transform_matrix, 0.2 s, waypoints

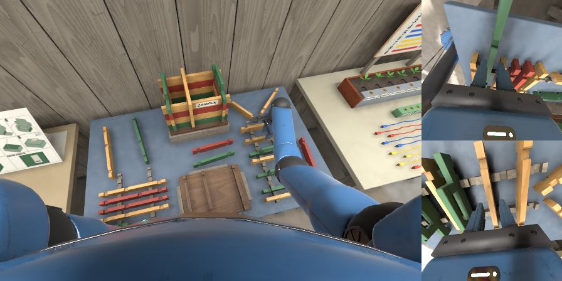R 585 -285 78, 0 0 -100, 97 23 0, 33. L 135 489 74, 7 -31 -95, 98 20 0, 23. Base. Head 0 62. Camera 95 1 927, 47 0 -88, 0 -100 0
right matrix: -0.230 0.973 -0.005 0.585 0.973 0.230 0.003 -0.285 0.004 -0.004 -1.000 0.078; gripper: 0.033
left matrix: -0.192 0.979 0.065 0.135 0.930 0.203 -0.305 0.489 -0.312 0.002 -0.950 0.074; gripper: 0.023
base: 0.000 0.000 0.000
head: 0.001 1.082

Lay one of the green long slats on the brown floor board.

right matrix: -0.230 0.973 -0.005 0.585 0.973 0.230 0.004 -0.286 0.005 -0.004 -1.000 0.078
left matrix: -0.192 0.979 0.065 0.136 0.931 0.203 -0.304 0.488 -0.311 0.002 -0.950 0.073
